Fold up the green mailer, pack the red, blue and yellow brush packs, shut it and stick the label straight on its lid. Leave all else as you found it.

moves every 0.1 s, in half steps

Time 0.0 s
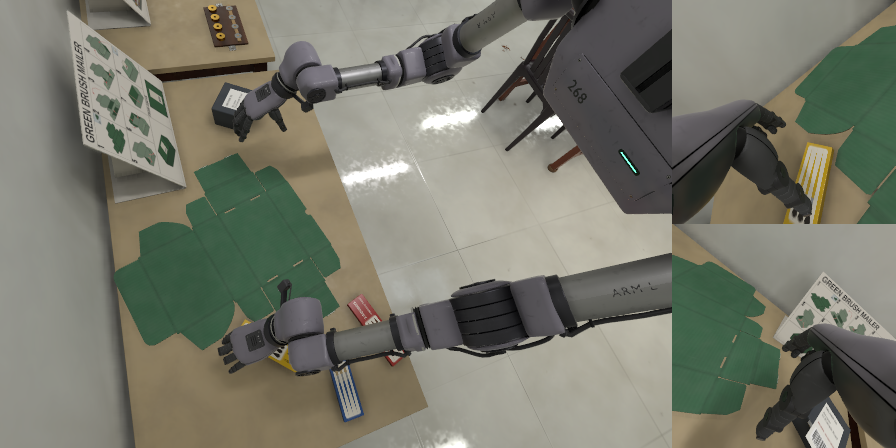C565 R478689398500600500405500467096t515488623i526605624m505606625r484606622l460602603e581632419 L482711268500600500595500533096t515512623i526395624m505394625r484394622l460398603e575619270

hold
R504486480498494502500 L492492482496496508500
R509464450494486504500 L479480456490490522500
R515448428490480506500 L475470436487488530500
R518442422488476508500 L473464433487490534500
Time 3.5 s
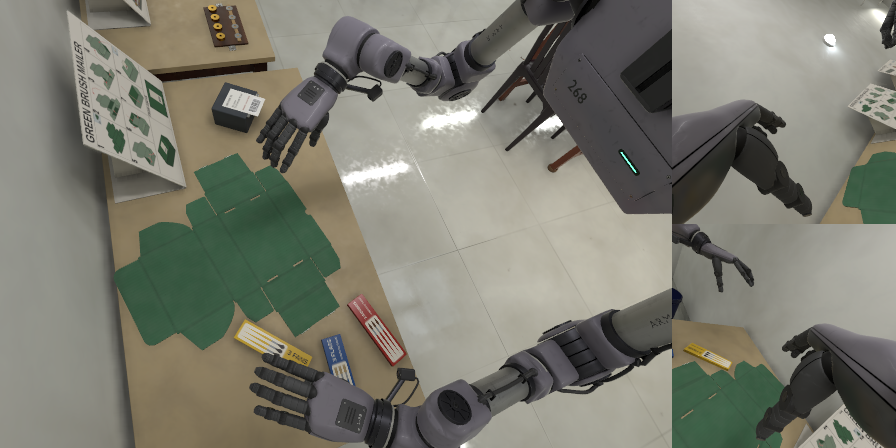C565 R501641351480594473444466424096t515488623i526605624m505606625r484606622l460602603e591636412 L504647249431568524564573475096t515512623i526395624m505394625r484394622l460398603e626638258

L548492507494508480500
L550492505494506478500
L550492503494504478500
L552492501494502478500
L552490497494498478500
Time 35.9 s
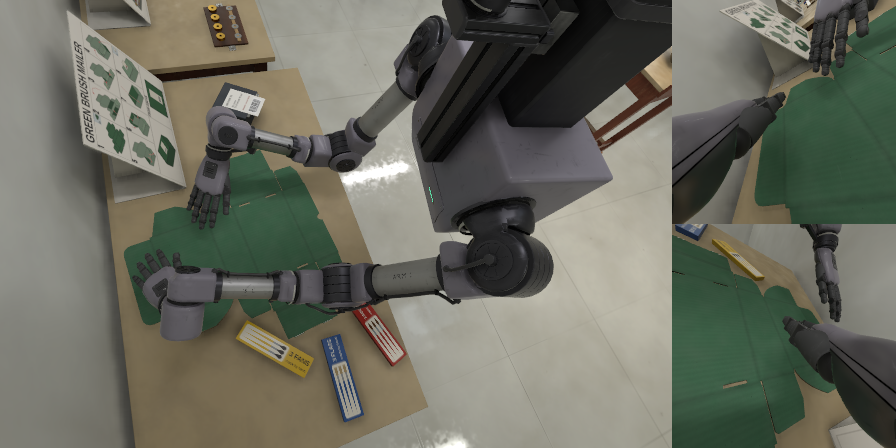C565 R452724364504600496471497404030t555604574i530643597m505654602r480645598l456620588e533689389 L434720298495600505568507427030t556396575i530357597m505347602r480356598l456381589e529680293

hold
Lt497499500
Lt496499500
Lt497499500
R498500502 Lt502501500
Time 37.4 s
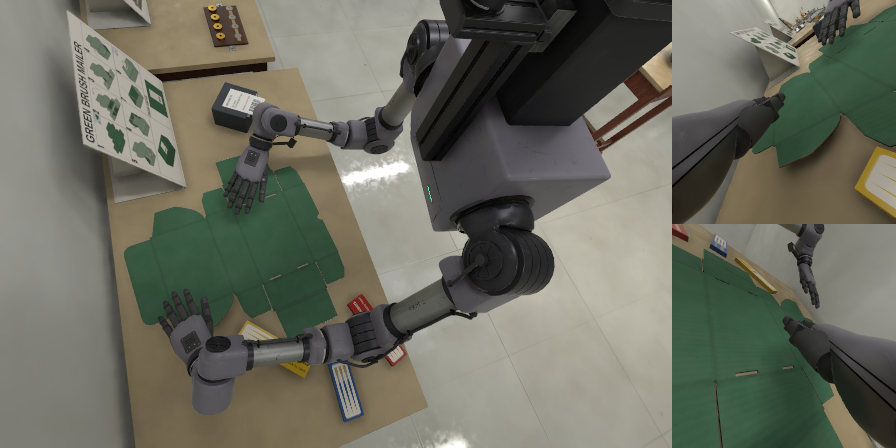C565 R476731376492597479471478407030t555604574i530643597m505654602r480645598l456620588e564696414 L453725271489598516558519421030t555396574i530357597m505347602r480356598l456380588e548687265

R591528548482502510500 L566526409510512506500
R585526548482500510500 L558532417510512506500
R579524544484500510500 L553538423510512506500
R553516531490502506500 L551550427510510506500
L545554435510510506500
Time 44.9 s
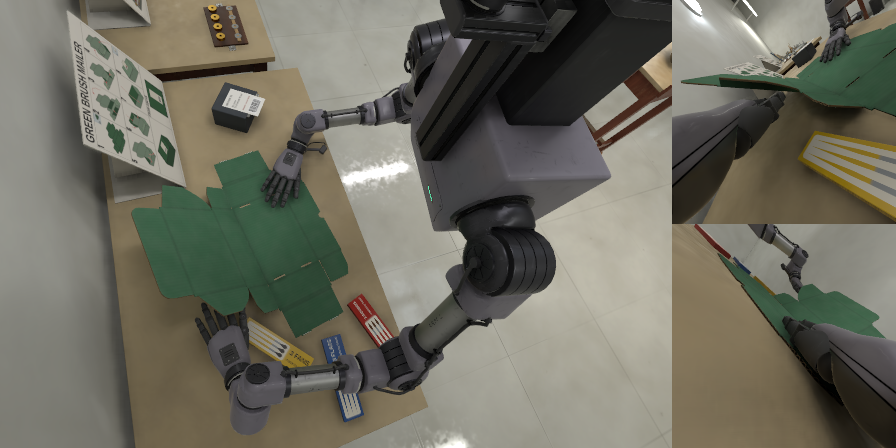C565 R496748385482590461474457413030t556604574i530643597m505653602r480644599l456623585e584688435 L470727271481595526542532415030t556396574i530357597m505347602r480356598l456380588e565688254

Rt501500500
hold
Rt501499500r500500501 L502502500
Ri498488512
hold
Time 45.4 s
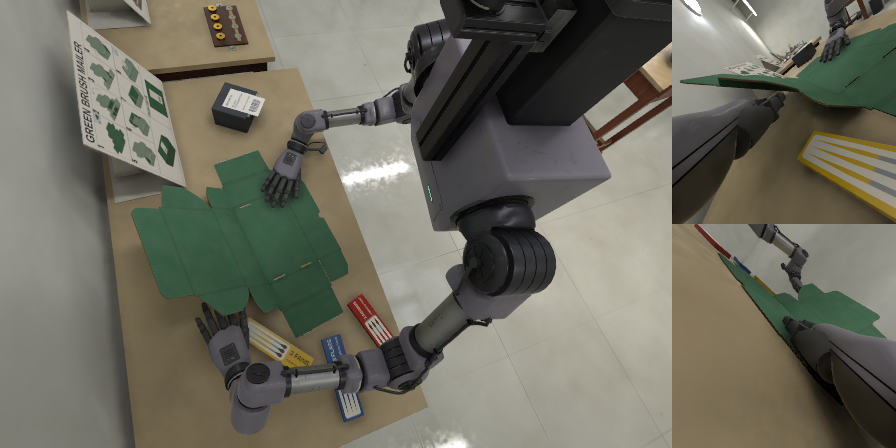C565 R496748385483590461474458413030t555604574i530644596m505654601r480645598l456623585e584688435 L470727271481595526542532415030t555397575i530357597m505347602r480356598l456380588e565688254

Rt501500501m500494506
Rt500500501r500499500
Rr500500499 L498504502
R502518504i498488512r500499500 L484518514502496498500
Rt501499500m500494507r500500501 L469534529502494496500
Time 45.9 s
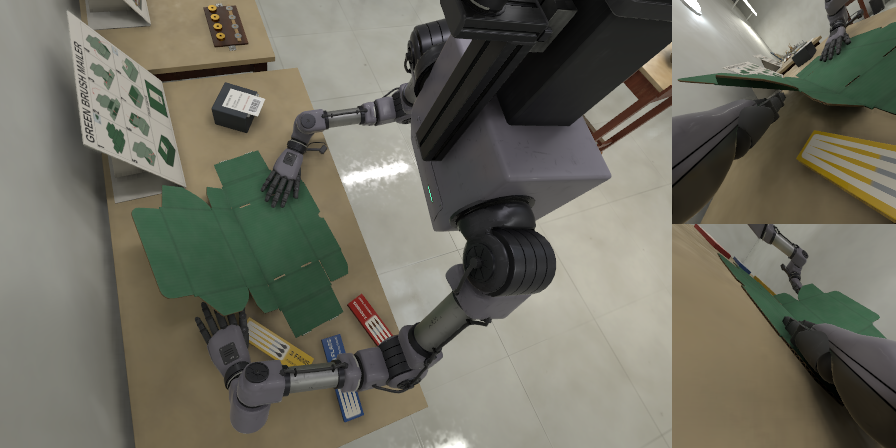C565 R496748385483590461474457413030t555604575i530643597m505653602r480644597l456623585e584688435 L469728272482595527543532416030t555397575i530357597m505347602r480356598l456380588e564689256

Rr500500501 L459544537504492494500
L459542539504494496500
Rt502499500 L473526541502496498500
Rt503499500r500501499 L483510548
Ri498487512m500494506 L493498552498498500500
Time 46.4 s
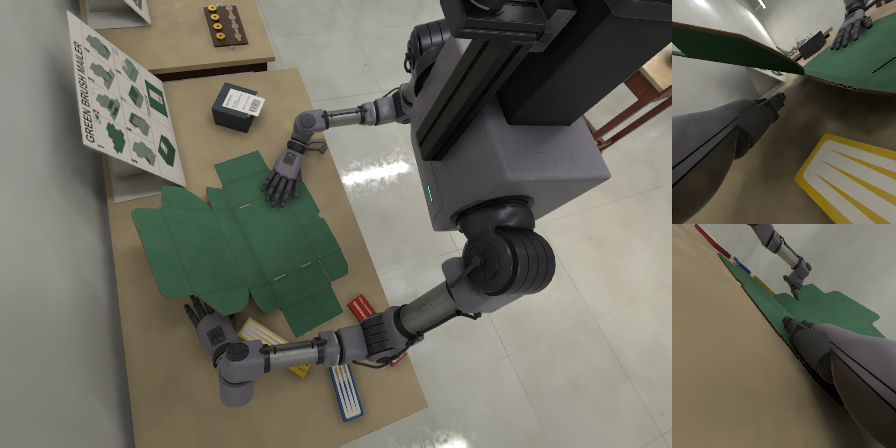C565 R496748385483590461474457413030t555603574i530644597m505654602r480645597l456623585e584688435 L461737283484594528548533419030t555397575i530357597m505347602r480356598l456380588e555690268

Rr500499500 L499492552l500501501
Rt501499500r500499500 L515486542l500498497
Rt499500500 L531482531
Ri498487513 L542484525
L546488525498500502500
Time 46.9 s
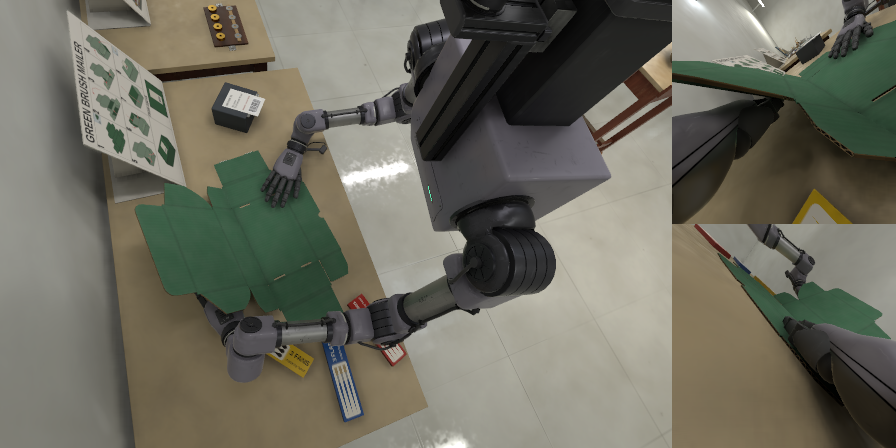C565 R496748385483590461474457413030t555604574i530643597m505653602r480645597l456623585e584688435 L465733293483595527549532419030t555396575i530357597m505347602r480356598l456380589e561694277

Rr500500501 L544494523494502506500t502500500
L544500523490504508500
L542500523488504510500t500499500
Ri498487512 L542498521486504512500t501500499
L540498521486504514500
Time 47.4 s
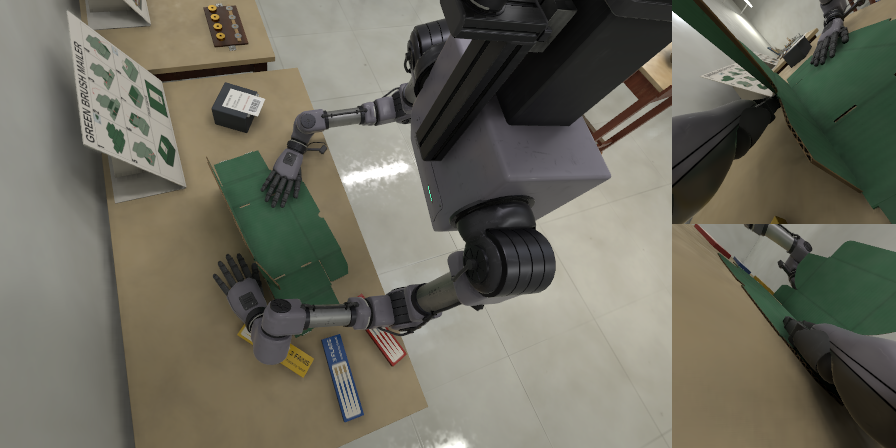C565 R496748385483590461474457413030t555604574i530644597m505653602r480645598l456623585e584688435 L476732299476595519544528415028t553395574i530357597m505347602r480356598l456380588e574697285

Rm500494507 L540500521486504514500t502501500
Ri498487513 L538506519486504512500
L534514517488504510500t504502500
Rm500494506 L530520515t506502500
Ri498487512m500495506 L524522514t509503500
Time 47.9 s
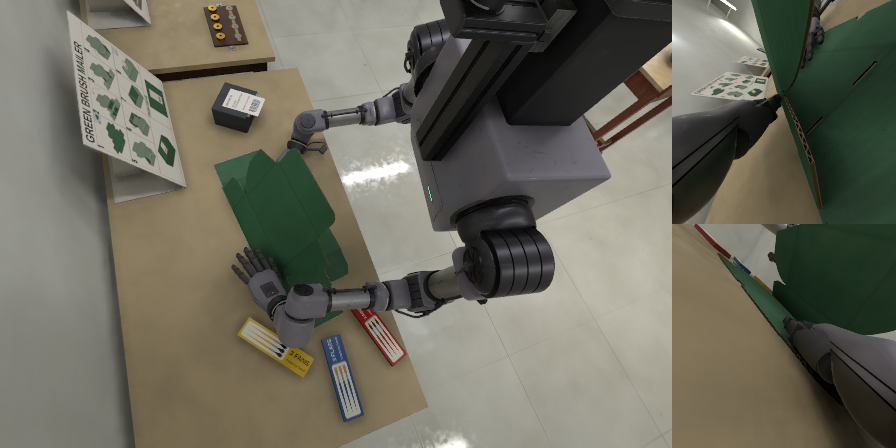C565 R496748385482590461474457413030t555604574i530644597m505654602r480645598l456623585e584688435 L485734303467594511540524412028t549394574i530357597m505347602r480356598l456380588e585697295

Ri498488512 L514516508t510503500
Ri498487512m500495505
Rm500491509 Lt512504500
Rt500500501m500492508
Ri498487512m500495505 L506508502
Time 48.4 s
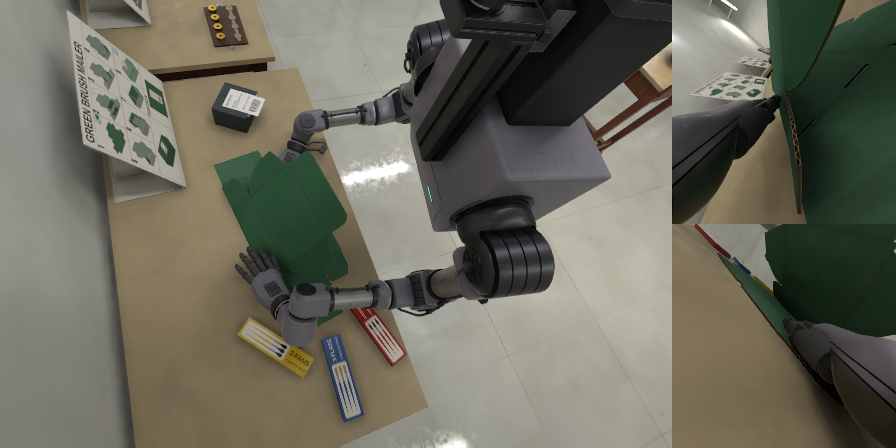C565 R496748385482590461474457413030t555604574i530643597m505653602r480645598l456623585e584687436 L486735304467594512540525412027t549394574i530357597m505347602r480356598l456380588e586697296

L512516506t516506499
Rt498501500m500495505 L516522508t515505499l500501501
Rt497501500 L516524510t517506499l500498497
Rt495501500 L514524508
Rt495501500 Lt523509499
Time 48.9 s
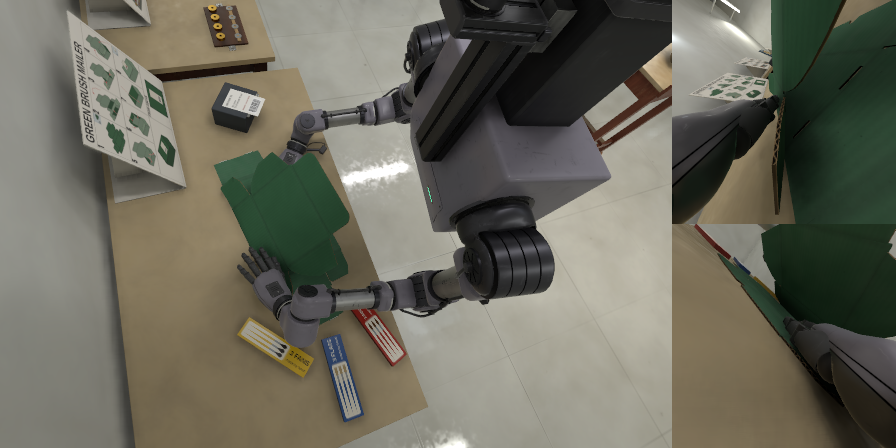C565 R496748385482590460474457414029t554604574i530643597m505653602r480645598l456623585e584687436 L487736305467593514540527413026t545393574i530357597m505347602r480356598l456381589e588697296

Rt498501500 Lt525510500
L510518506t523509500
Lt525510500
Rt499500500i498487513 L506510502t526511500
Rt498500500 L498498498t527512499
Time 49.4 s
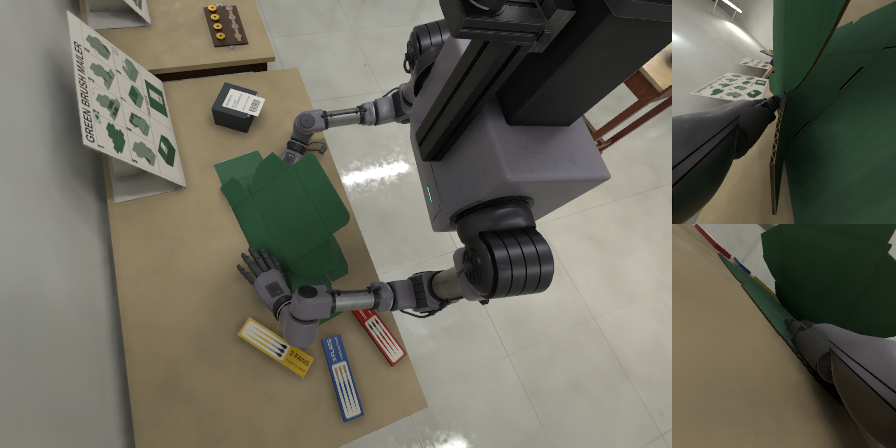C565 R496748385482590460474457413028t552605574i530643596m505653602r480645598l456623585e584687436 L487736305468594515541527413027t547394574i530357597m505347602r480356598l456380588e587697295

L482484490492502500500t528513499
Rt500500501 L468478481498502498500t523511499
Rr500500499 L455484473506500492500t520510498
Rt501500500 L451494469514498486500
Rt501499500r500499500 L449498469516496484500t506504499
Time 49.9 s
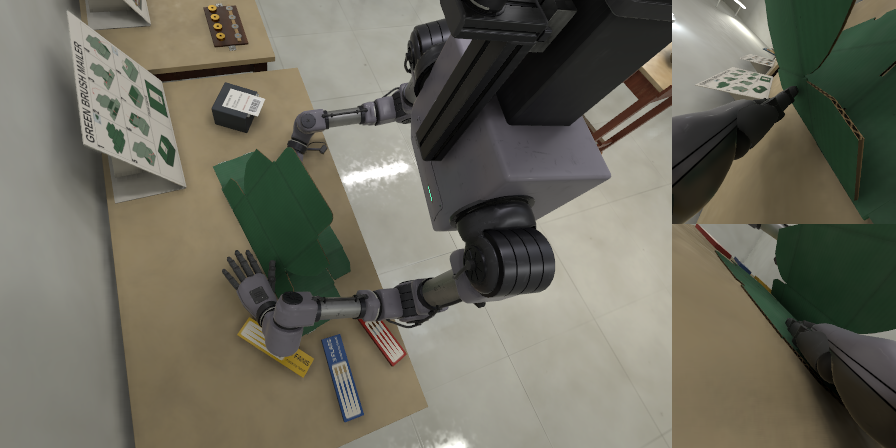C565 R497748385482590461474457413028t550606575i530644596m505654601r480645597l456623585e584688435 L478732300474595518543528414040t577407573i530357597m505347602r480356598l456380588e576697287

Rt502499500r500500501 L449498467516496484500t500501499
Rt501500500i498486513 L457498457t497499500
Rt500501500 L467496443t490493501
L489494436t486491502
Rt501499500r500500499 L505490436t483491502
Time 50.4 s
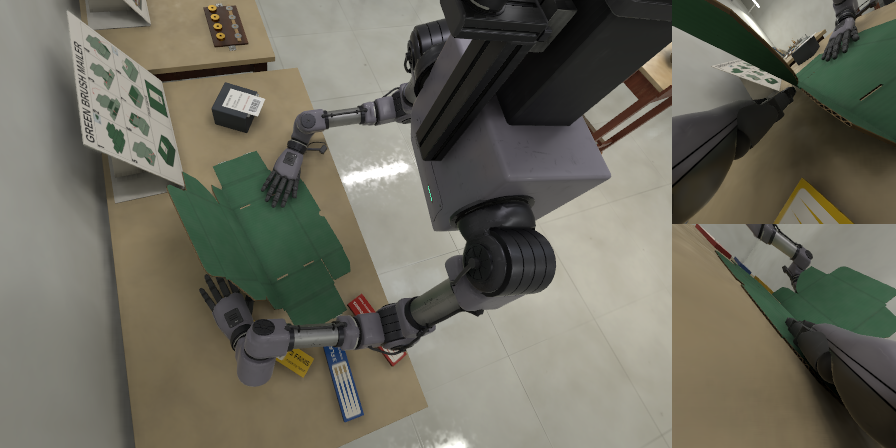C565 R496748385482590461474457413028t551606574i530644596m505654601r480645598l456623585e584688435 L469731288481595525547531417036t569402573i530357597m505347602r480356598l456380588e565694272

R502520504t504498500m500494507 L519486436
Rt502499500i498485513r500499500 L525484436t492497500l500501501
Rt504498500r500500501 L527484435l500498497
Rm500494506 L525486442
Ri498485514 L515490462
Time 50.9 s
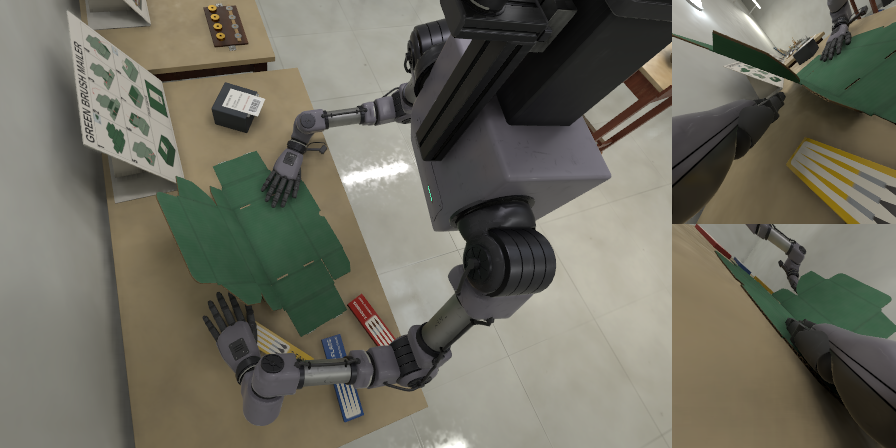C565 R496748385482590461474457413029t551605574i530643596m505654602r480645597l456623585e584688435 L475727272481595524547531417030t556396574i530357597m505347602r480356598l456381589e572689254

Rt504499500i498484514r500499500
hold
Rt502500500i498484515
R502514504t501500500i498485514
R502490504t499500500r500501498
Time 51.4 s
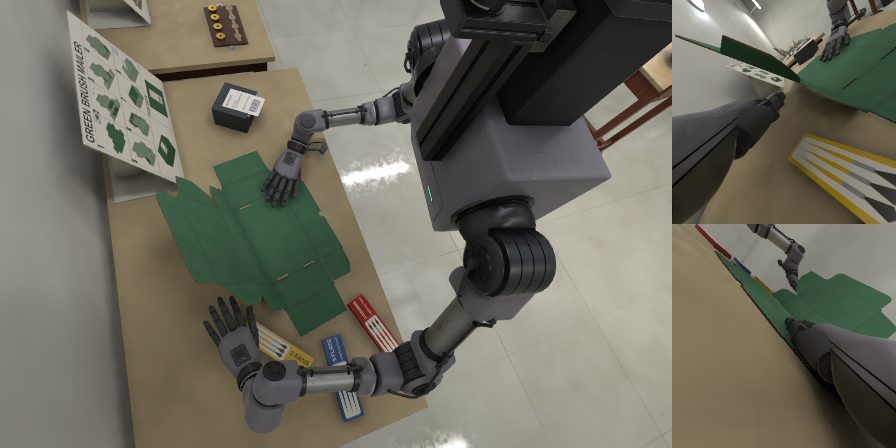C565 R496748385482590461474457413028t552605574i530643597m505653602r480644599l456623585e584687436 L475727270481595525547531417030t556396574i530357597m505347602r480356598l456380588e572689252

R502460504i498485514m500494506
R500428504t502500500i498487512r500500499
R500406504i499495505m500503497r500500499
R498392500t504499500i501506495m500505495r500500499
R500398500i501511490m500505495r500504495
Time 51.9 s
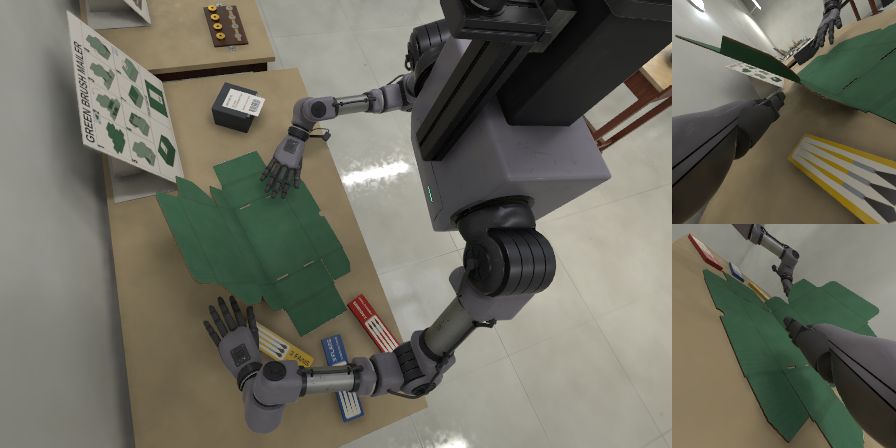C565 R497729386483592466473462412021t555605574i529631609m505651605r480640603l456623585e586682445 L475727270481595525547531417030t556396574i530357597m505347602r480356598l456380588e572689252

R500434498i501510491
R502474500t501499500i501507492
R502498498i501504495
Rt499500500
Rt500501500i500501499r500504495
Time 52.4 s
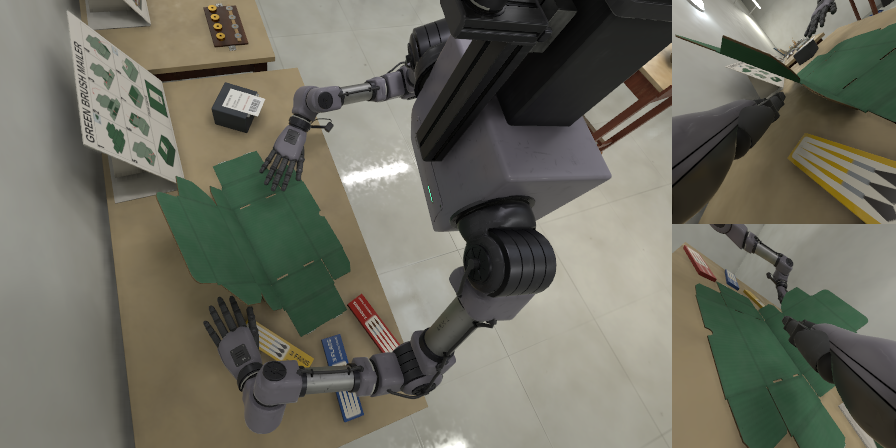C565 R497721386483592466472462412030t556604574i530643597m505653602r480642601l456623585e585678451 L475727270481595524547531417030t556396574i530357597m505347602r480356598l456380588e572689252

Rt510493504i499496505m500498502
Rt522467520i499489512m500487511r500498502l500499500 Ll500501501
Rt513438538i497475521m500472518r502484513l501494507 Ll500498497
Rt479416545i497473520m500469517r503476517l503489512
Rt441416529m500473511r503475513l503488511
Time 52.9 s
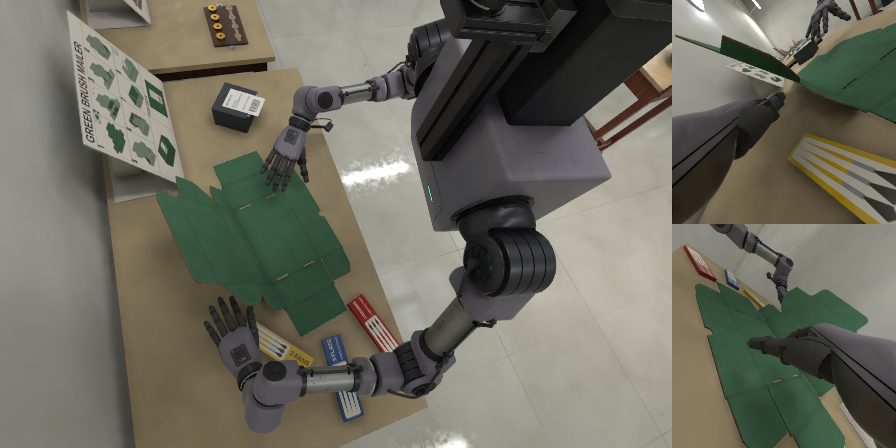C565 R497721386483592466473462412064t571544613i527620618m505626620r482626615l457616592e585678451 L475727270481595524547531417030t556396574i530357597m505347602r480356598l456381589e572689252

Ri498486507m500481506r502483506l503487510
Rt472472498m500488502
Rt489490497r500495501
R500496500l501498502 L502498496500498498500
R500470500 L512484478500496496500
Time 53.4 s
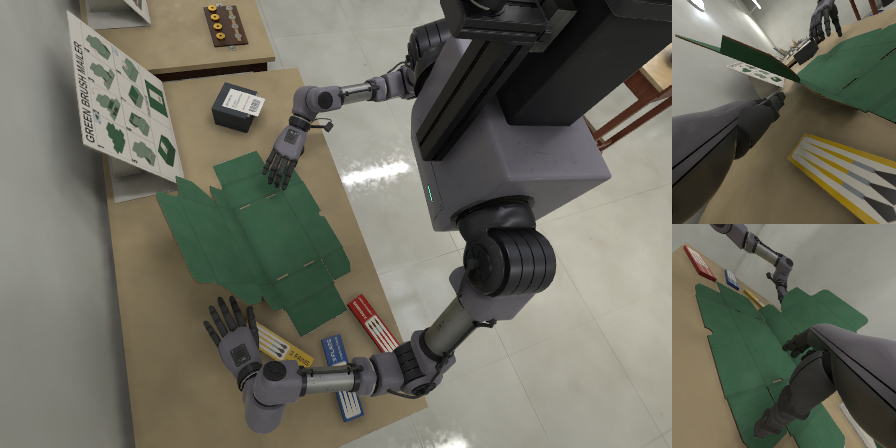C565 R497720386483592466473462412096t517488623i526606624m505606625r484607621l460603602e585678451 L475727270481595524547531417030t556396574i530357597m505347602r480356598l456380588e572688252

R500448500 L523470458500492496500
R500460498t499500500 L531462445498490496500
L533460443498488494500
L531458441498488494500
L529462445500490494500
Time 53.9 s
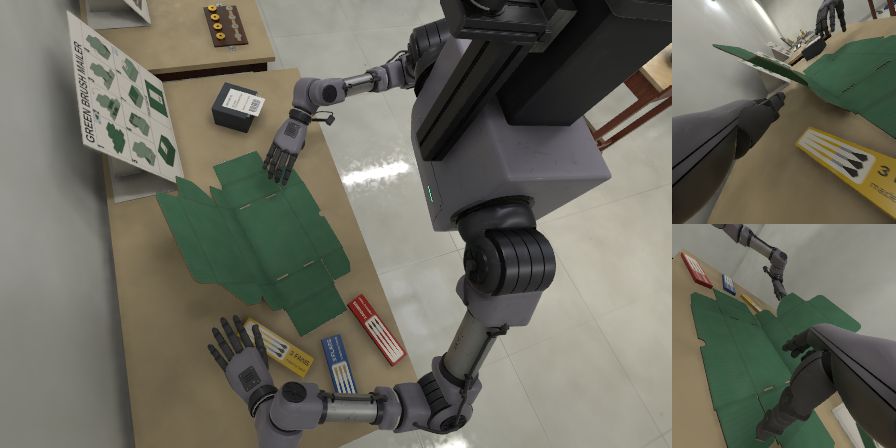C565 R497713386483592466473462412096t515487623i526606624m505606625r484607622l461601604e583674456 L483717256483596521556527422030t556396574i530357597m505347602r480356598l456380588e582678234

R500500500 L517476466500494496500
hold
L500500500
hold
hold
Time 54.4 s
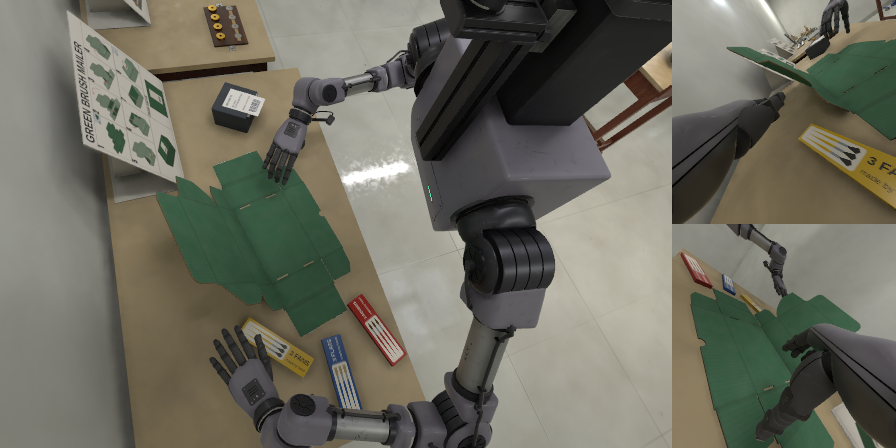C565 R497713386483592466473462412096t515487623i526606624m505606625r484607622l461601604e583674456 L485714252484597521559526423030t556396574i530357597m505347602r480356598l456380588e585672228

hold
Ll500501501
Ll500498497 B499499501
B496495506
B492487515
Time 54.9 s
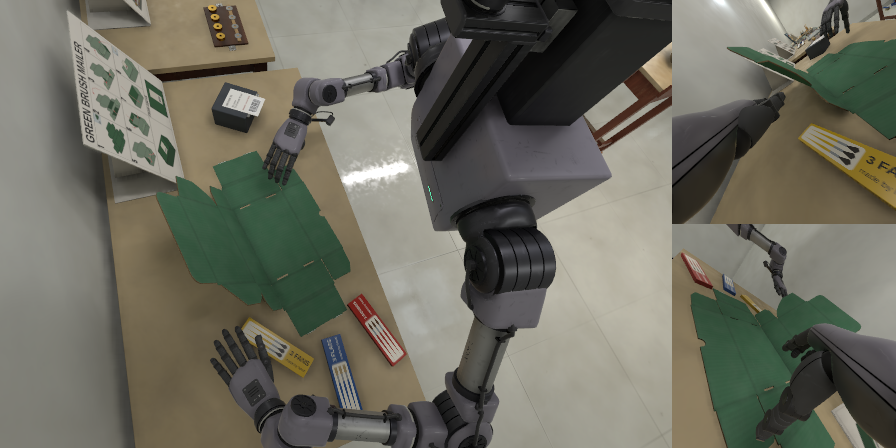C565 R497713386483592465473462411096t515487623i526606624m505606625r484607622l461601604e583674457 L486714252484597521559526424030t556396574i530357597m505347602r480356598l456381589e586672229

L502502504 B486477525
B481468534
B476459543
B473452550
B470447555
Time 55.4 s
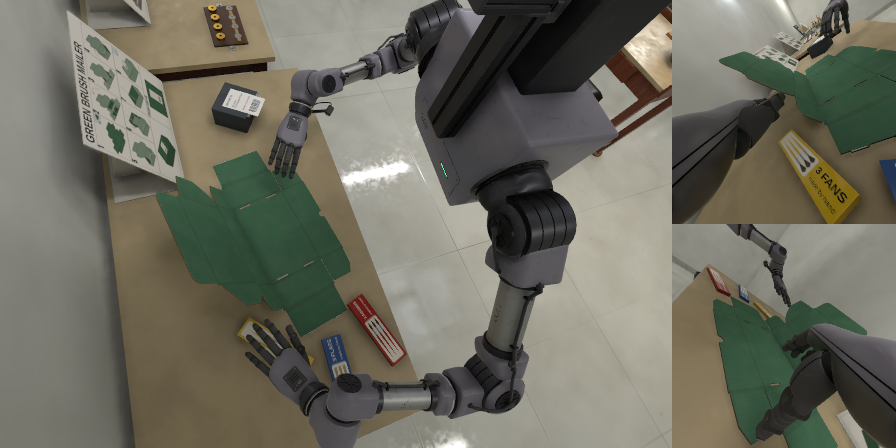C565 R500713393488592464485462409096t515487623i526606624m505606625r484607622l461601604e576674475 L506714259482597519568526432030t556396574i530357597m505347602r480356598l456380588e609672249

R498498502 B468443560
B467441562
B466440563
B466439564
B467439564
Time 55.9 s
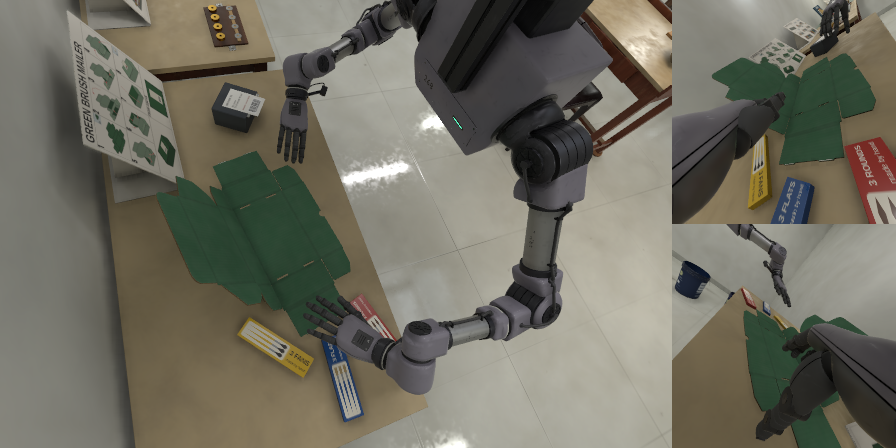C565 R503713406497592462506462408096t515487623i526606624m505606625r484607622l461601604e558674503 L540714277478597514582526449030t556396574i530357597m505347602r480356598l456380588e642672291

B469443560
B470447557
B473453550
B476459543
B481467535
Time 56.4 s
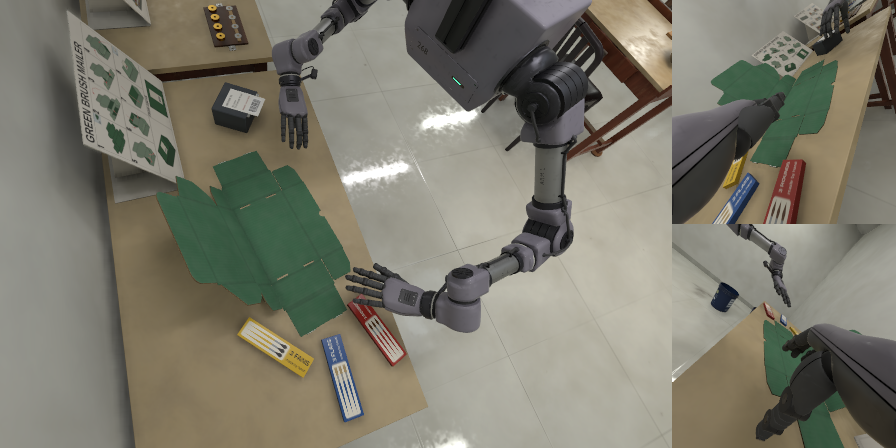C565 R503713419504592462524462410096t515487623i526606624m505606625r484607622l461601604e538674524 L564714299476597509590526466030t556396574i530357597m505347602r480356598l456380588e661672332

B485475527
B490484518
Ll500501501
Ll500498497
hold
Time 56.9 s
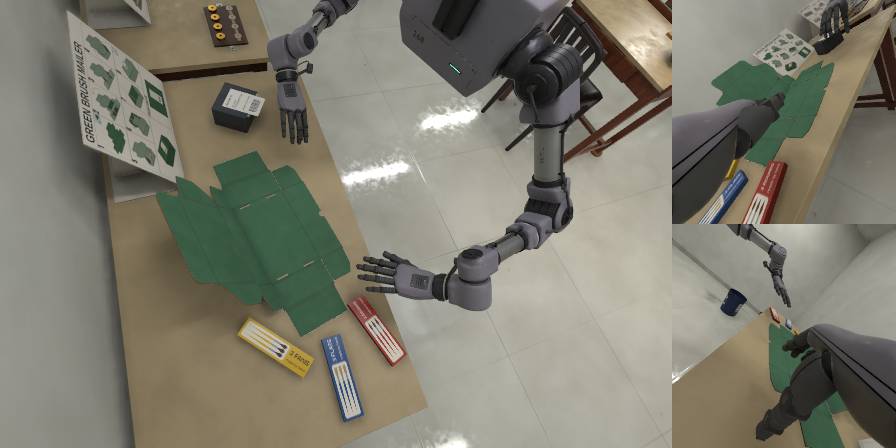C565 R502713422506592462529462412096t515487623i526606624m505606625r484607622l461601604e532674529 L570714306475597508592526471030t556396574i530357597m505347602r480356598l457381590e665672344

hold
hold
hold
hold
hold
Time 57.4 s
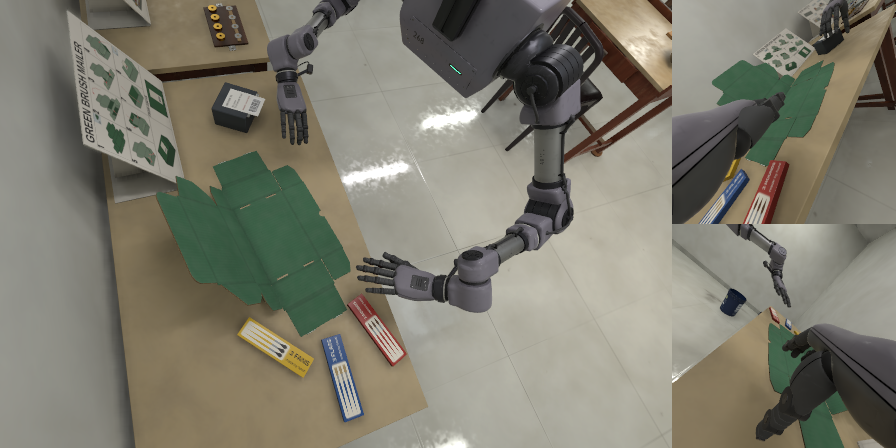C565 R502713421506592462529462412096t515487623i526606624m505606625r484607622l461601604e532674529 L570714306475597508592526471030t556396574i530357597m505347602r480356598l456380588e665672344

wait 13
Ll500501501
Ll500498497
hold
hold
hold
hold
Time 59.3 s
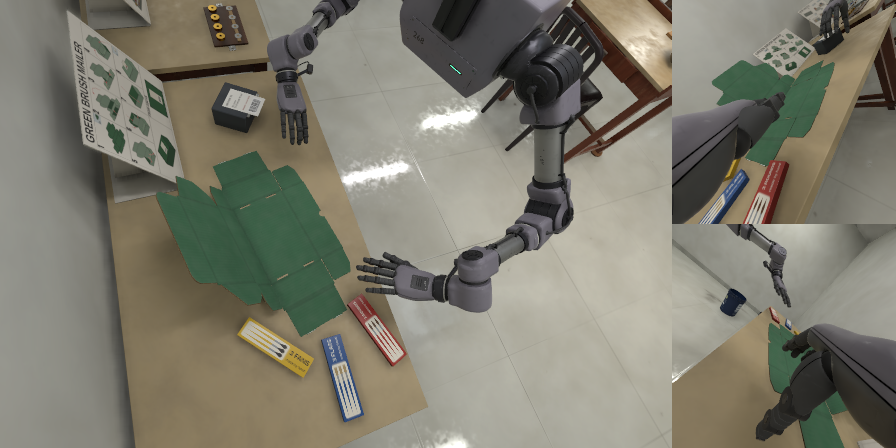C565 R502713422506592462529462412096t515487623i526606624m505606625r484607622l461601604e532674529 L570714306475597508592526471030t556396574i530357597m505347602r480356598l456380588e665672344

R479490462498506498500t500507501i500496501m500498500r500498500l500498501 L493518540
R457482425496510498500t500510501i499492501m500495500r500495500l501496502 L484536578500502498500
R446476405496512498500t500509501i499493501m500494500r500495500l501496502 L480546598
R444476405496514498500t500507500i499494500m500494500r500495500l501495502 L478546598498502498500
R446476407496514498500t500507500i500495500m500494500r500495500l501495502 L480546598498502498500
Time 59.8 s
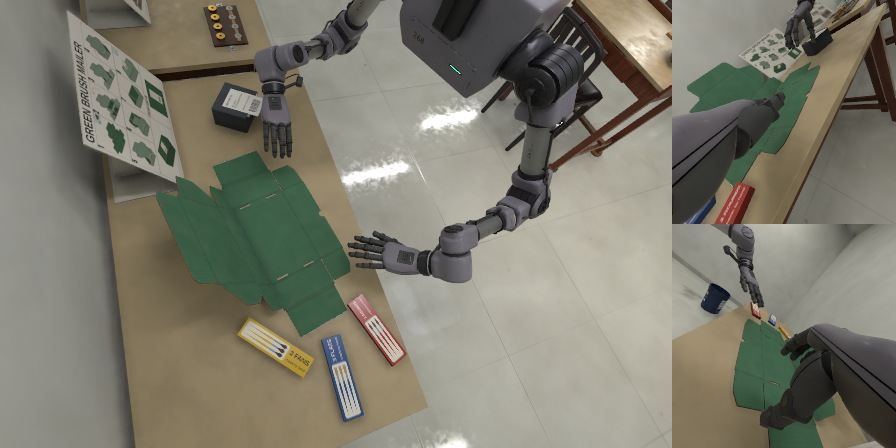C565 R491708402505591459519459411083t515500624i525596626m505599625r484600622l462592608e535690504 L566724326477597507592524470030t556396574i530357597m505347602r480356598l456380588e663683360

R448476409496514498500t500507500i500495500m500494500r500495500l501495502 L480544598500502498500
R446476407496514498500t500507500i500495500m500495500r500495500l501495501 L480544598500504498500
R446476407496514500500t500507500i500495500m500495500r500495500l501496500 L480544596
R446476407494514500500t500506500i500495500m500495500r500495500l501495500 L482544596500502498500
R448476407494514498500t500505500i500495500m500495500r500495500l501496500 L484538588500502498500
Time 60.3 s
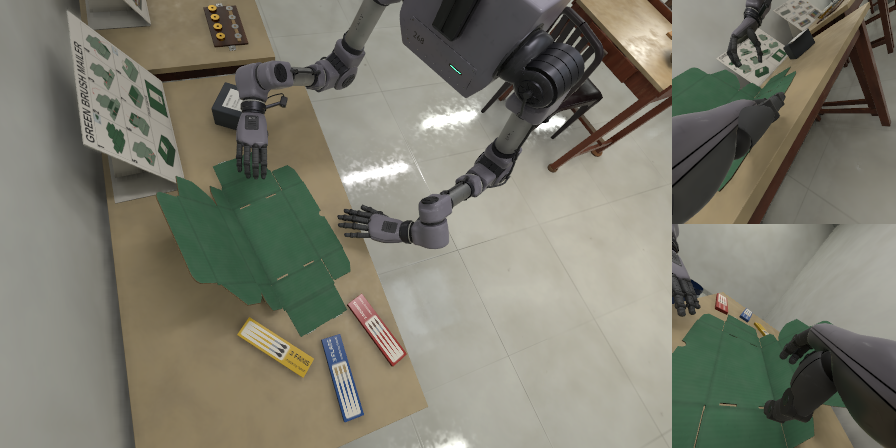C565 R476702377501589455508455411064t515510624i524588625m505590625r485592621l464584609e532695470 L561735352478597507592523468030t556396574i530357597m505347602r480356598l456380588e650694392

R448478409496514498500t500505500i500495500m500495500r500495500l501495500 L489522552
R448478409496514500500i500495500m500495500r500495500l501495500 L494508518
R450478409494512500500t500504500i500495500m500495500r500495500l501495500 L500500498
R452480415494512500500t500503500i500495500m500495500r500495500l501495500
R450480419496514500500t500503500i500495500m500495500r500495500l501495500 Ll500501501
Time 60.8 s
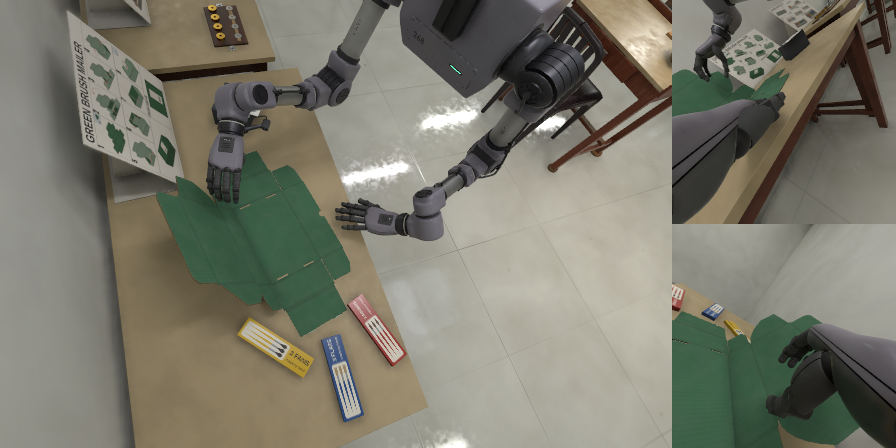C565 R463696354498587451498451413051t515516624i523580625m505582625r486584621l466576609e526688446 L560737356479597507592522467030t556396574i530357597m505347602r480356598l456380588e646695401

R455482427496512500500t500503500i500495500m500495500r500495500l501495500 Ll500498497
R471488451498508500500t500503500i500495500m500495500r500495500l501495500
Rt500503500i500495500m500495500r500495500l501495500
Rt500503500i500495500m500495500r500495500l501495500
Rt500503500i500495500m500495500r500495500l501495500
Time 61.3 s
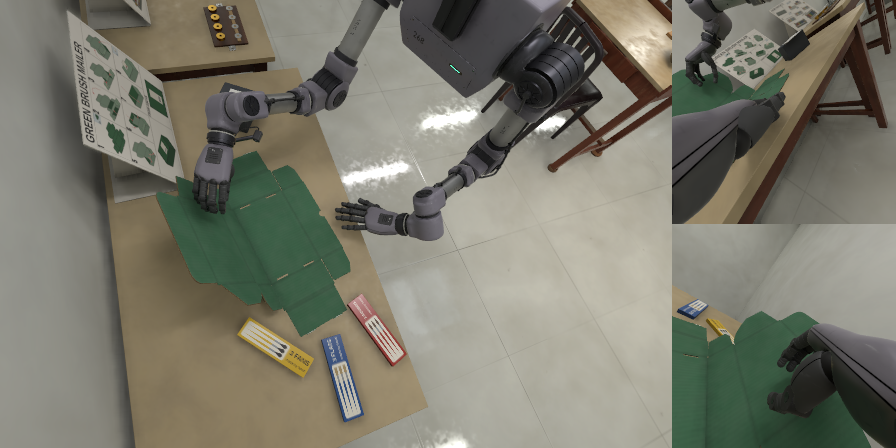C565 R458694346496587450493450413038t516520624i523572625m505574625r487576622l468568609e522683437 L560737356479597507592522467030t556396574i530357597m505347602r480356598l456380588e646695401

Rt499503500i500495500m500495500r500495500l501495500
Rt499503500i500495500m500495500r500495500l501495500
Rt500504500i500495500m500495500r500495500l501495500
Rt500504500i500495500m500495500r500495500l501495500
Rt500504500i499495500m500495500r500495500l501495500
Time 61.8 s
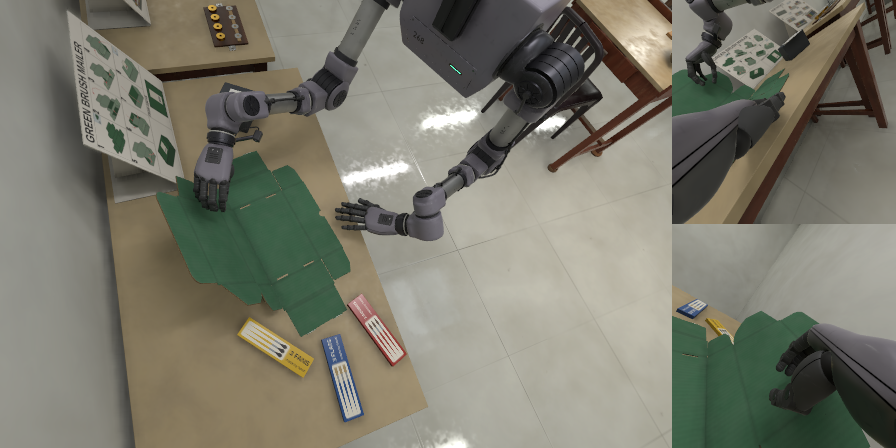C565 R458694346496587450493450414025t515525624i522564625m505566625r487568621l469560609e522683437 L560737356479597507592522467030t556396574i530357597m505347602r480356598l456380588e646695401

Rt500504500i499495500m500495500r500495500l501495500
Rt500504500i499494500m500495500r500495500l501495500
Rt500504500i499494500m500495500r500495500l501495500
Rt500504500i499494500m500495500r500495500
Rt500505500i499494500m500495500r500495500
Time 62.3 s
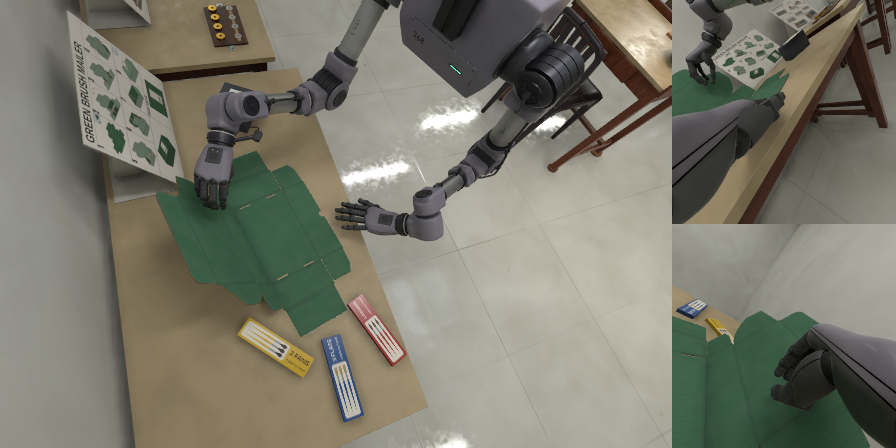C565 R458694346496587450493450414011t515531624i521555626m505558625r488560622l471553610e522683437 L560737356479597507592522467030t556396574i530357597m505347602r480356598l456380588e646695401

Rt500505500i499494499m500495500r500495500
Rt500505500i500496499m500495500r500495500
Rt500505500m500495500r500495500
Rt500505500m500496500r500495500
Rt500505500 Ll500501501
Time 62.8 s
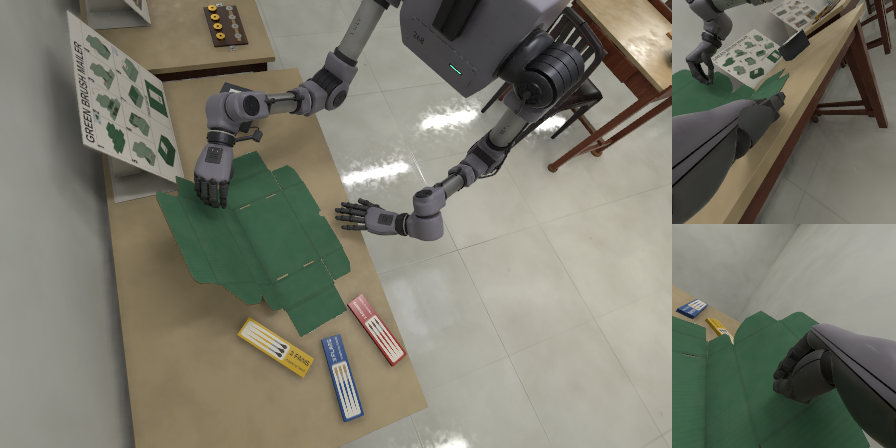C565 R458694346496587450493450414000t515538624i521551625m505551625r489552622l471552609e522683437 L560737356479597507592522467030t556396574i530357597m505347602r480356598l456380588e646695401

Rt500505500r500498500 Ll500498497
Rt501505498i500498499m500498499
Rt502516494i499491497m500496498
R498500500t501508497i500494498m500498499
Rt500503499i500497499m500499500 L498500498
hold
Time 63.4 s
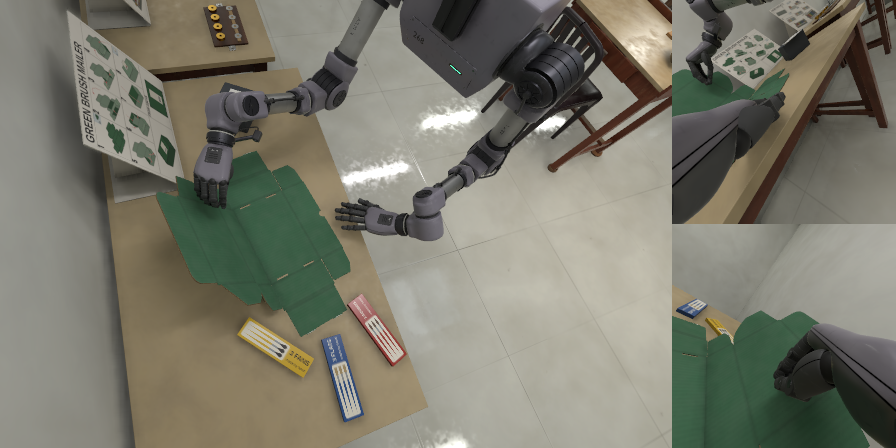C565 R458695346496587450493450414000t515541624i521551625m505550625r489551622l471552609e522683437 L560737356479597507592522467030t556396574i530357597m505347602r480356598l456380588e646695401

Rt501503499
hold
hold
R482510490
R464520481
R454526475i500498499
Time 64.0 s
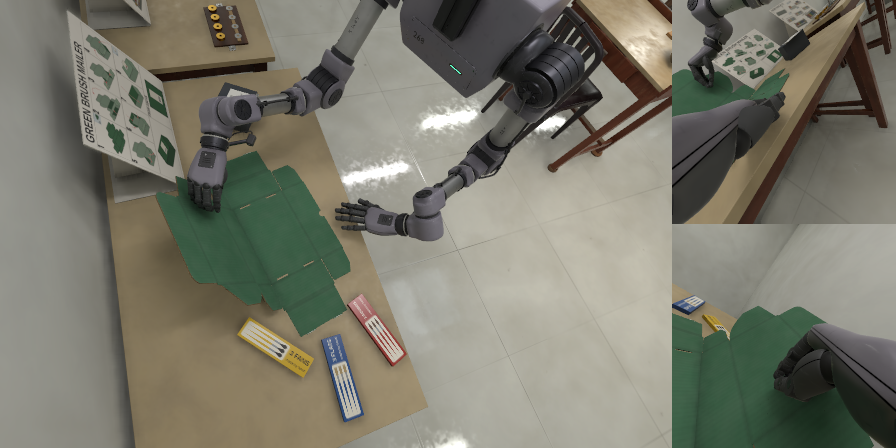C565 R453697343496587450493450414000t515541624i521551625m505550625r489551622l471552609e519681436 L560737356479597507592522467030t556396574i530357597m505347602r480356598l456380588e646695401

R458526475498502500500
R462528477
R466530479
R466530479
R468528481 L500500500
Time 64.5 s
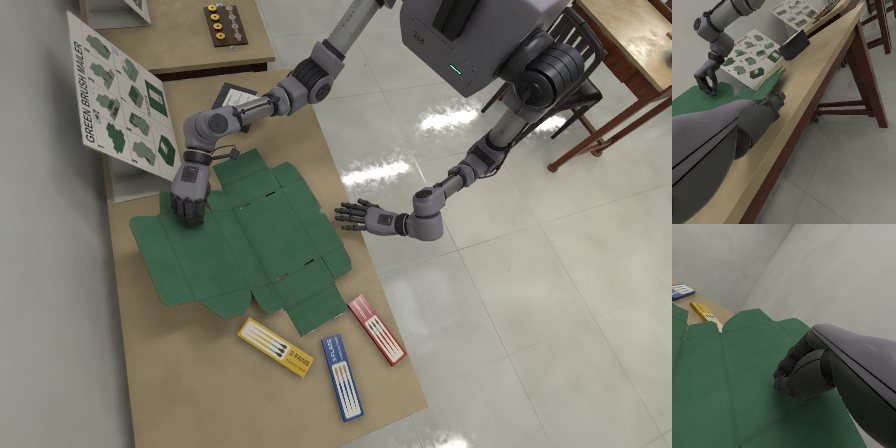C565 R443705337496586450493450414000t515541624i521551625m505550625r489551622l471552609e509673432 L560737356479597507592522467030t556396574i530357597m505347602r480356598l456380588e646695401

R480516488i500497499
hold
Ll500501501
Ll500498497
L498502498
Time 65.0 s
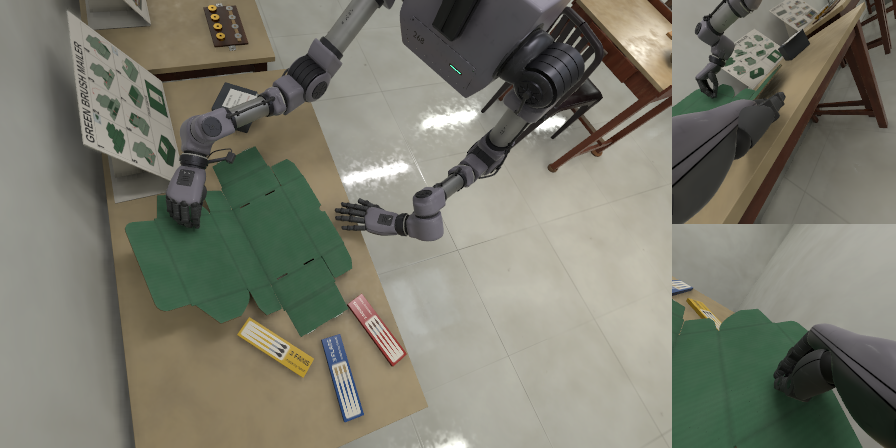C565 R442706336496586450493450414000t515541624i521551625m505550625r489551622l471552609e506670430 L560737356479597507592522467030t556396574i530357597m505347602r480356598l456381589e646695401

L486518492
L472530485
L462524477
L455512473
R500500500 L455502473
